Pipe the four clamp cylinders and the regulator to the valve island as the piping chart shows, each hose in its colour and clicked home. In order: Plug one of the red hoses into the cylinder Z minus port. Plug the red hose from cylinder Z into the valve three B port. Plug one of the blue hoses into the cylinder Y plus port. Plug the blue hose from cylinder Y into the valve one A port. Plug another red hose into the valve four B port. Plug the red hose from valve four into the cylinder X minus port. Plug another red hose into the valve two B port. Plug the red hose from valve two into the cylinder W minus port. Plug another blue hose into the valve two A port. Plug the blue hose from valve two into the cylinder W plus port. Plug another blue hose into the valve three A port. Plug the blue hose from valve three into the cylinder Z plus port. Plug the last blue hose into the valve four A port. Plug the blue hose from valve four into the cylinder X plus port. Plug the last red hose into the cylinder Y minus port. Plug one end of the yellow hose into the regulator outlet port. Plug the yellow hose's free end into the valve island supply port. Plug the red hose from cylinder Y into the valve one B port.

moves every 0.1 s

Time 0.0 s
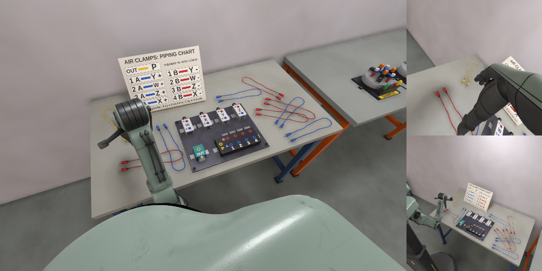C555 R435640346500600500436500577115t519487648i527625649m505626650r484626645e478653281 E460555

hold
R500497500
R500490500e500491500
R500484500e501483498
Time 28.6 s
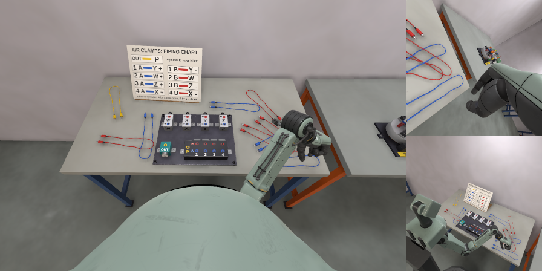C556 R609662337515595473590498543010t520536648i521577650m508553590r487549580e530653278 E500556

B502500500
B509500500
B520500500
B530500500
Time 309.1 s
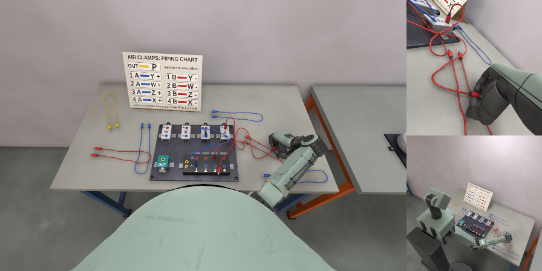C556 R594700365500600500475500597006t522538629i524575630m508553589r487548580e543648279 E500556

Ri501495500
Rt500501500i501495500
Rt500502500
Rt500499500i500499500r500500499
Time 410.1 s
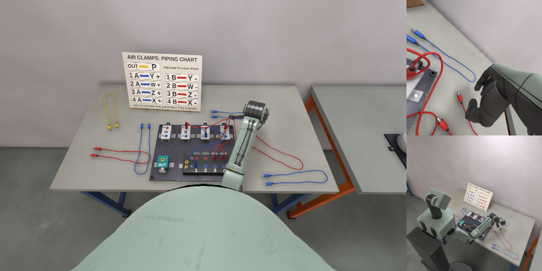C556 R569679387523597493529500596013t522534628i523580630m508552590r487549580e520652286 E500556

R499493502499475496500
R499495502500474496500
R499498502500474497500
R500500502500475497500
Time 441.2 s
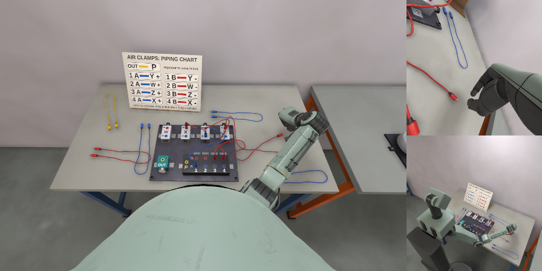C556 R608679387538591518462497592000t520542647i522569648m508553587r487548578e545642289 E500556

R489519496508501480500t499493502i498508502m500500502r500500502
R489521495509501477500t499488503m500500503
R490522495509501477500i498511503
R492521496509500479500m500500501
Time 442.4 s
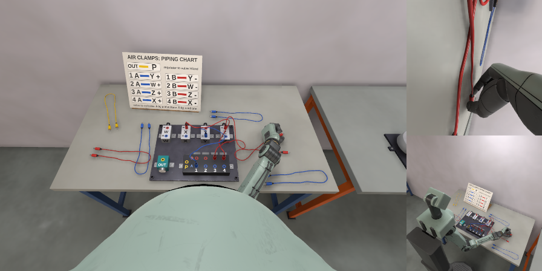C556 R604696385580549534462498593010t519535648i521576650m508553589r487548580e521658269 E500556

R500503500
hold
Rt501502500i500499500
Rt501504500i501496500
hold
Rt501504500i501495500
Rt501504500i501494500
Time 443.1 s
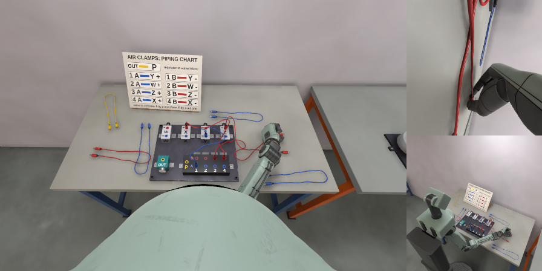C556 R604696385580549534462497592006t519539648i521575650m508553589r487548580e522658269 E500556

Ri501494500
Rt500504500i501493499
Rt500504500i501491499
Rt500502500
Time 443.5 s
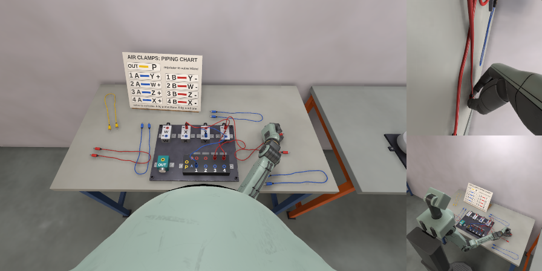C556 R604696385580549534462497592001t519542649i521572651m508553589r487548580e522658269 E500556

Rt501505498i502491497r500500499
Rt502512496i503484494m500500496r500500497
Rt503520493i504478491r500500496
hold
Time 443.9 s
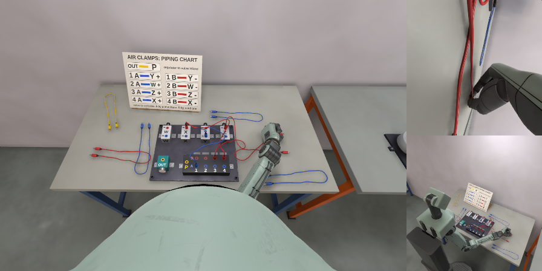C556 R604696385580549534462497592000t519543648i521570651m508553586r487549577e521658269 E500556

R500504499i504478491m500500496r500500497
R500503499r500500497
R500499499m500500496r500500497
R500493499i504478492m500500496r500500497
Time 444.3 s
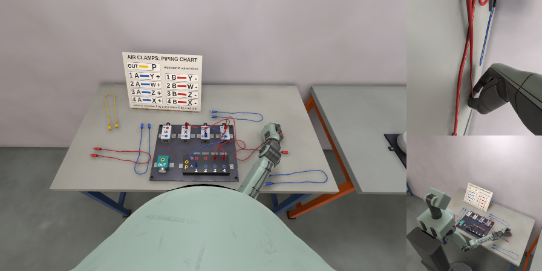C556 R604696385580550534462498592000t519543648i521570650m508553582r487549573e521658269 E500556

R500484500i503480492r500501497
R500479500t501513496i502486495m500500496r500501497
R500483500t501508498i501490497m500500497r500501497
R501489500m500501497
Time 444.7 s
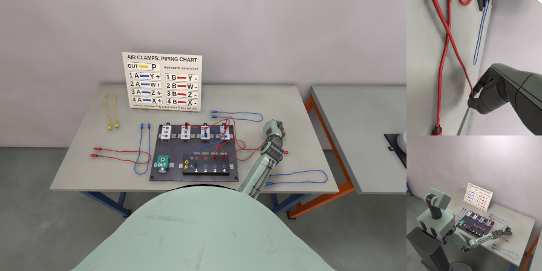C556 R603689385580550534462498592000t519543648i521570650m508553578r487549570e521658269 E500556

R501495501m500501498r500501498
Rr500502499
hold
hold
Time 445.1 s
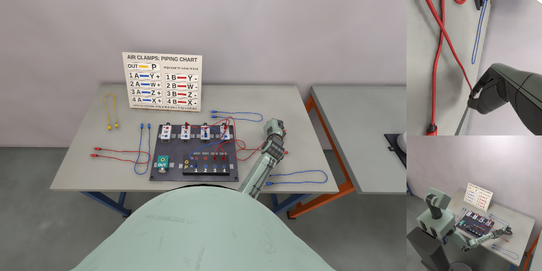C556 R604687385580550534462498593001t519542649i521570651m508554576r487552568e521658269 E500556

R498497499500500501500
R497493499499500502500
R496489499498501503500
R495484498498501505500
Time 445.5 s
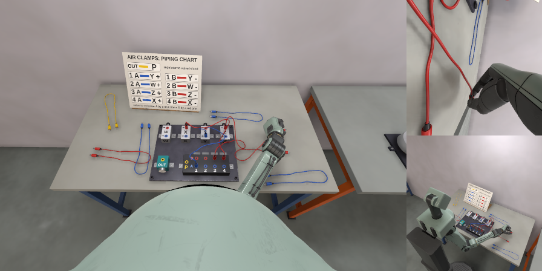C556 R602684384578554532463498593001t519542649i521570651m508554576r487552568e521658269 E500556

R493479497497500507500
R492475497496500509500t502511497i502489497
R491473497496501510500t502513496i502487496
R491472496496501510500t503515495i503485495
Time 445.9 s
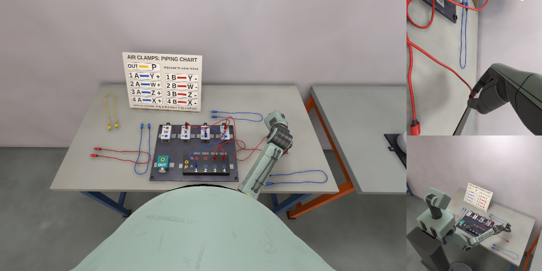C556 R598675383571564529463498593000t519543649i521570651m508554576r487552568e523656272 E500556

R490473496495501510500t503517494i503483494
R489475496495501510500t503518494i503481493
R486478495496501510500t503520493i503479492
R483482493495501510500
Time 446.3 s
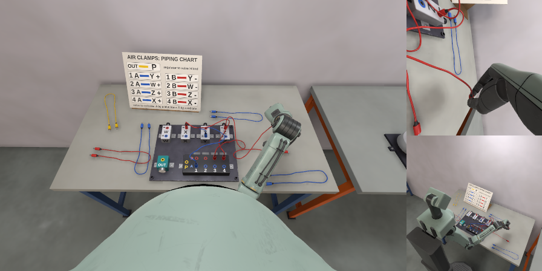C556 R592663380560577523465499594000t520543648i521570651m508554576r487552568e526654276 E500556

R480486492495501510500
R478490491495501511500
R477493491495501511500
R476494491496501511500
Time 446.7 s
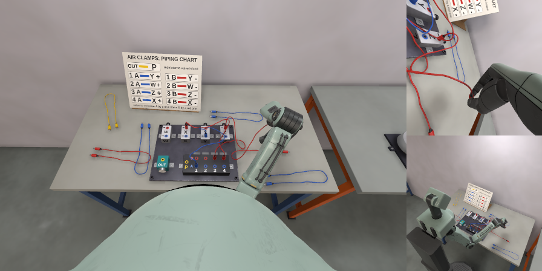C556 R581659376548586517466500594000t520543648i521570651m508554576r487552568e527653279 E500556

R475495490496501511500
R475495490495501511500
R475495490495501512500
R475496490495501512500
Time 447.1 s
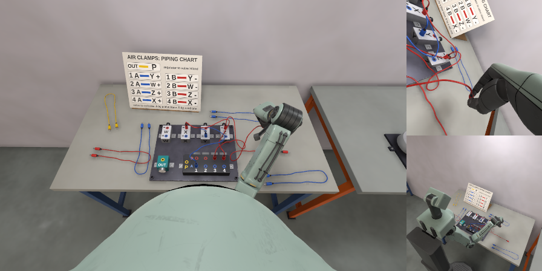C556 R570657371533594511468500595000t520543648i521570651m508554576r487552568e527653280 E500556

R475497490495501511500
R475497490496501511500
R475499490496501512500
R475500490495501512500
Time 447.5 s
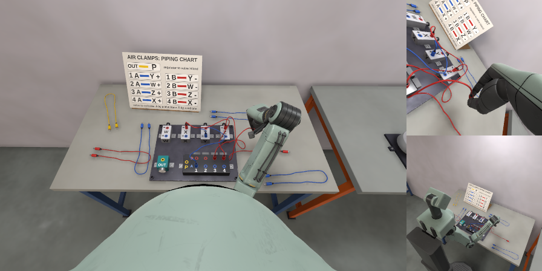C556 R558657366516599504469501595000t520543648i521570651m508554576r487552568e526653280 E500556

R476502490495501512500
R476503490495501512500
R475503490496502512500
R475503490496502512500
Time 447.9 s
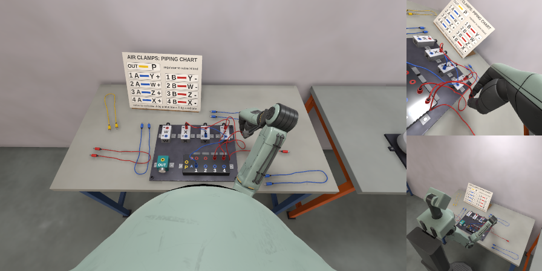C556 R546658361499600498471502596000t520543648i521570651m508554576r487552568e525654278 E500556

R476503490495501513500t502517494i503482493r499500499
R476503490496501513500t503519493i504480492
R476504490496501513500t503520493i504479492
R476504490495501513500t503517494i503482494
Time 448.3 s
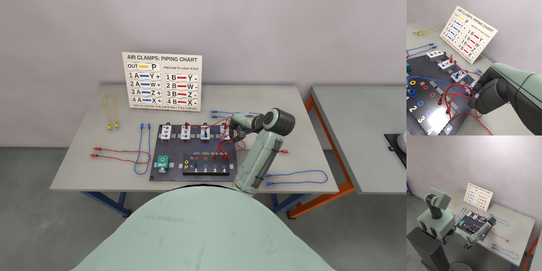C556 R534659356480597491472503596000t520543648i523570651m508554576r486552567e523655276 E500556

R476504490495502513500t502515495i501484494
R477505490496502513500t502513496i501486495
R477506490497501513500t502508498i501490497
R478508491497501511500
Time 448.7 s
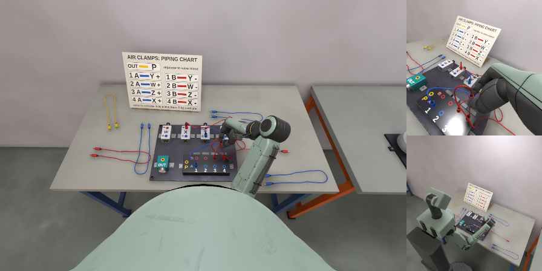C556 R523661351461591486474503597000t520543649i521570651m508554576r486552567e520657271 E500556

R480511492497501509500t502510497i502489497
R482513493498501507500t502509497i502490497
R486513495499501504500
R490511497
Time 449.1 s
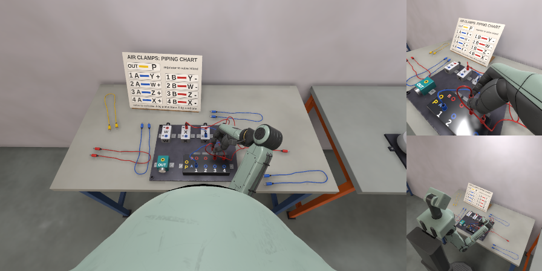C556 R515667349453587484475504597000t520543648i522570651m508554576r486552567e516659265 E500556

R493509498500500501500
R496506499
R498503499
hold
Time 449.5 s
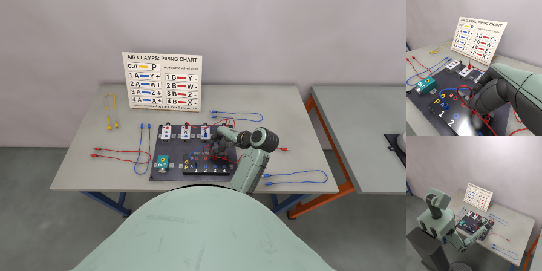C556 R513669348453587484475504597000t520542648i522570651m508554576r486552567e514660263 E500556

hold
hold
hold
hold
hold
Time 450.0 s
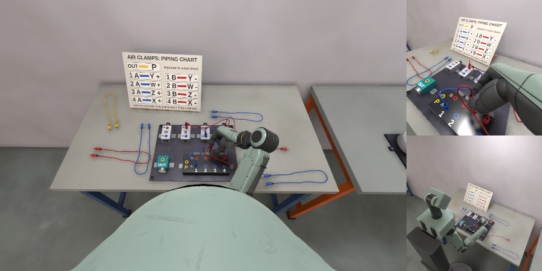C556 R513669348453587484475504597000t520542648i522570651m508554576r486552567e514660263 E500556

R498503499
R495506498501500500500
R491510497503500501500
R488514496504500501500
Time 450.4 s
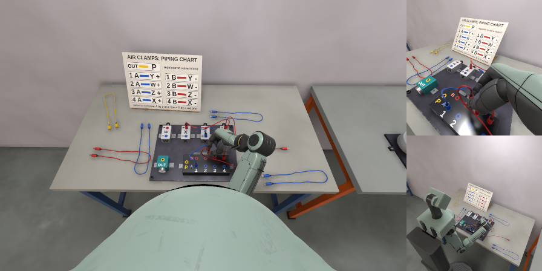C556 R511672347452587486475502597000t520542648i522570651m508554576r486552567e512661260 E500556

R490515497503500501500
R493513498502500501500
R497510499
R499507499501500500500t500509497i501488496
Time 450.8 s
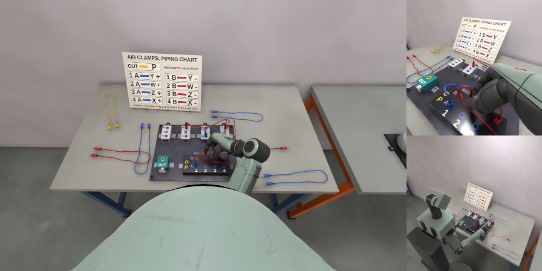C556 R508678347451587489475498597000t520542648i522570651m508554576r486552567e509661255 E500556

hold
hold
hold
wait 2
R500501501499500500500
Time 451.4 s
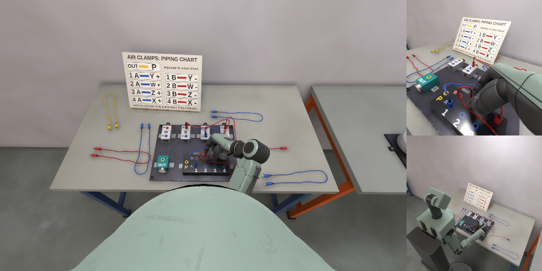C556 R508678347452587489475498597001t519542648i521569651m508554576r486552567e509662254 E500556

R499502501498500500500
R499502501498500500500
R500503501
R500503500
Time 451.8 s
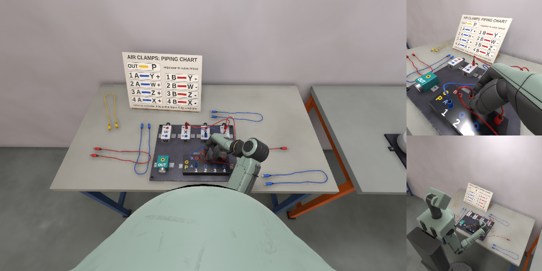C556 R508679347452587487475500597001t519542648i521569651m508554576r486552567e509661255 E500556

R500503499
hold
R500502500t501512497i502487496
Rt502514496i503485495
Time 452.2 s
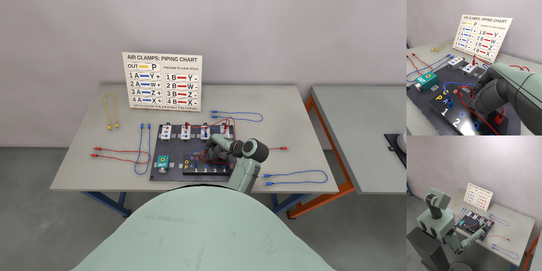C556 R508680347452587488475500597000t519542648i521569651m508554576r486552567e509662255 E500556

R500502500499500500500t502516495i503483494
Rt502518494i503481493
Rt502519494i503479492
Rt502520493i504478491
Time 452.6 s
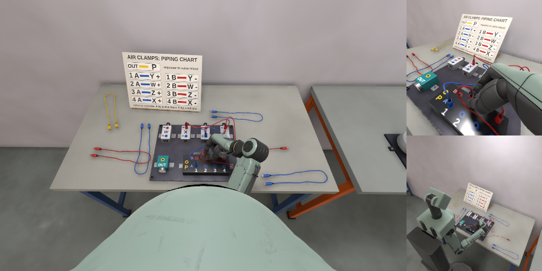C556 R508680347452587487475501597000t519543648i522569651m508554576r486552567e509661255 E500556

hold
hold
hold
R499502500
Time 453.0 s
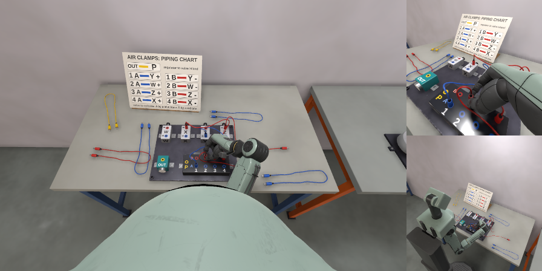C556 R508680347452587487475501597000t519543648i524568651m508554576r486552567e509661255 E500556

R499504500
R499506500
R499506500
R499506500
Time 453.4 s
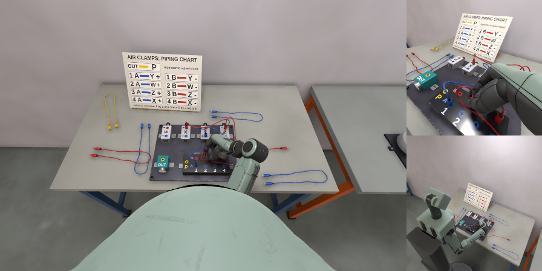C556 R508681347452587487475500597000t519543648i524568651m508554575r486552567e509662255 E500556

hold
hold
hold
R499502500t502518494i502481493m500500501r500500501
R500500500t501510497i500491496m500499506r501498506
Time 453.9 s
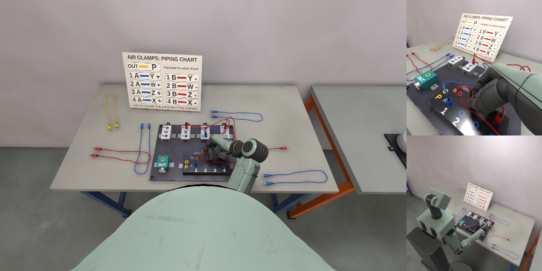C556 R508681347452587487475501597000t519543648i524568651m508554575r486552567e509662255 E500556

Rt500500499i498501499m500497510r501497511
Rt500496500i498505499m500499509r500499509
R499500500t500496501i498505500m499500509r500499508
R498499500t501496501i498504500r500499506
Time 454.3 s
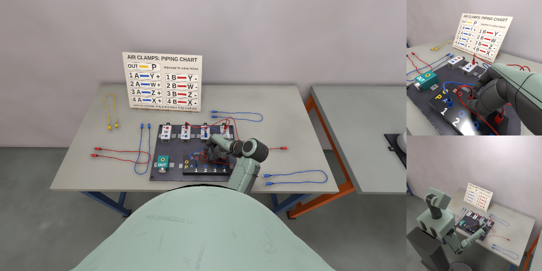C556 R508680347452587487475501597004t519540648i522573650m508552585r486549577e509661255 E500556

R498499499t500499500m499501507r500499506
R498500499500500500500i499500500m500501507r500500501
R498500500i500499500m500501507r500500498
hold
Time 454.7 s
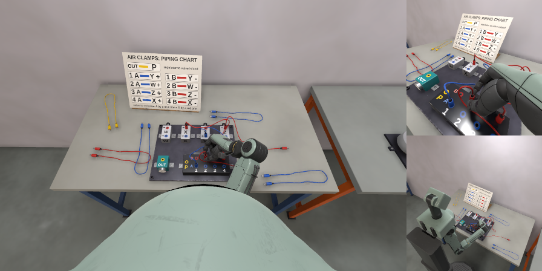C556 R507680347452587487475501597006t519539648i521575650m508552592r486548581e509662255 E500556

hold
hold
Rt500502500i500497500m500500497
Rt500504500i500495500
Rm500500497
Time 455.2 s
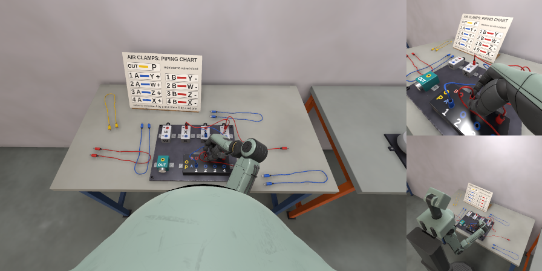C556 R507680347452587487475501597004t519539648i521573650m508553592r487548580e509662255 E500556

Rt500501500i501495500
Rt501512497i502487496m500500498r500501498
Rt503525491i505474489m500500496r500500496
Rt504536485i507465483
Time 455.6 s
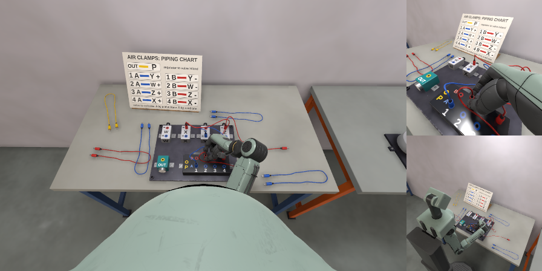C556 R507680347452587487475501597000t519541649i523568650m508553588r487549578e509662255 E500556

Rm500500496r500500496
Ri503467483m500500496r500500497
Rr500500497
Ri507466483m500500496r500501497
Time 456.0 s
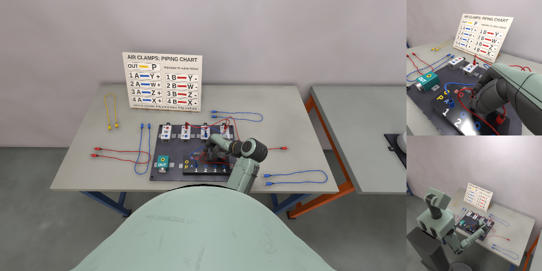C556 R507680347452587487475501597000t517543648i522568650m508553583r487548574e509662255 E500556

hold
Rt507535485m500500496r500501497
hold
R500503500i507466483m500500497r500501497
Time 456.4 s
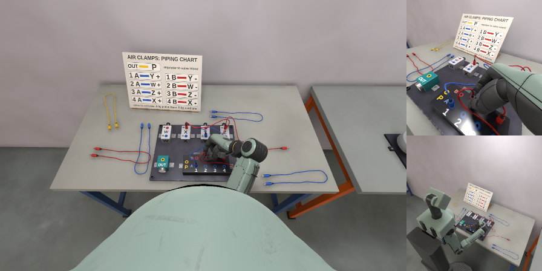C556 R507680347452587487475501597000t517543648i522568650m508553579r487550570e509662255 E500556

R500505500m500501497
R500507500
R500509500r500502499
R500510500
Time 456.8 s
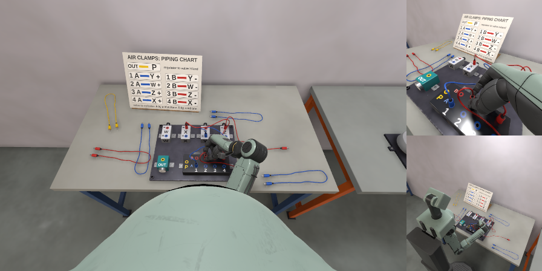C556 R507681347452587487475500597000t518543648i522568650m508554576r486551568e509662255 E500556

R500510500
R499510500
hold
hold
